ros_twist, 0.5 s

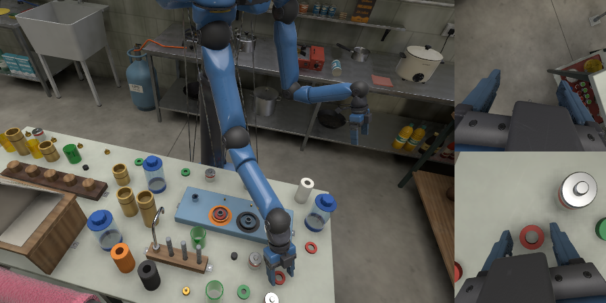R 667 -464 32, 39 -16 -91, -38 -92 0, 62. L 584 235 174, 42 -2 -91, -4 -100 0, 94. Base. Camera 716 -855 925, -46 54 -70, 73 68 6

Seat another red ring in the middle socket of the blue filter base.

right_twist: {linear: {x: 0.000, y: 0.001, z: -0.024}, angular: {x: 0.00, y: 0.00, z: 0.00}}
right_gripper: {position: 0.062}
left_twist: {linear: {x: 0.000, y: 0.000, z: 0.000}, angular: {x: 0.00, y: 0.00, z: 0.00}}
left_gripper: {position: 0.094}
cmd_vel: {linear: {x: 0.000, y: 0.000}, angular: {z: 0.000}}
